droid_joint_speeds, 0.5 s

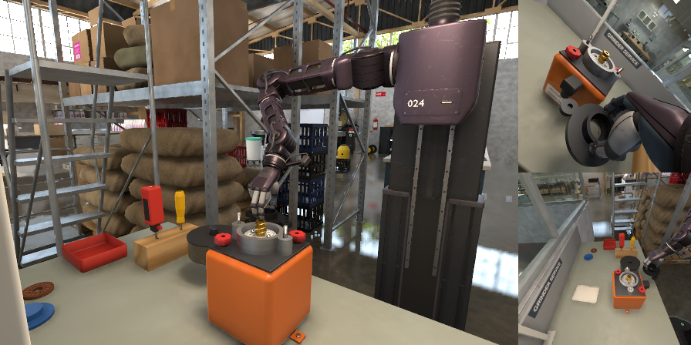R joints 68 88 -118 126 5 -36 85, 337 -320 175, 0 0 -100, 100 4 0, 42, tips 13 13 105, 20 69 105, 5 67 105, -8 36 47, -18 35 43. Torso joints 782. Base. Camera 900 92 409, -78 -60 -18, -61 79 0

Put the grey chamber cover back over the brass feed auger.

[0.29, -0.13, 0.35, 0.12, 0.85, -0.38, -0.53, 0.66, 0.000, 0.000, 0.000, 0.000, 0.000, 0.000, 0.000, 0.000, 0.000, 0.000, 0.000, 0.000, 0.000, 0.000, 0.000, 0.000, 0.000, 0.000, 0.000]
